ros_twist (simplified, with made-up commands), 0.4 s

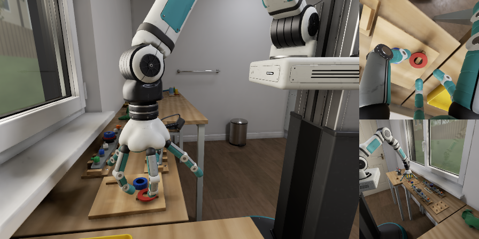R 487 356 56, 0 0 -100, 15 99 0, 62, tips 0 -39 146, 112 -37 129, 23 31 146, -23 31 146, -113 -37 129. Base. Camera 381 732 300, 8 -96 -25, -100 -9 0

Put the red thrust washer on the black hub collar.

twist: {linear: {x: 0.003, y: -0.002, z: -0.058}, angular: {x: -0.01, y: 0.00, z: 0.01}}
gripper: {position: 0.054}
thumb: {thumb_x: 0.000, thumb_y: 0.011, thumb_z: 0.000}
index: {index_x: 0.000, index_y: 0.000, index_z: 0.000}
middle: {middle_x: -0.005, middle_y: -0.007, middle_z: 0.000}
ring: {ring_x: 0.005, ring_y: -0.007, ring_z: 0.000}
little: {little_x: 0.000, little_y: 0.000, little_z: 0.000}
cmd_vel: {linear: {x: 0.000, y: 0.000}, angular: {z: 0.000}}
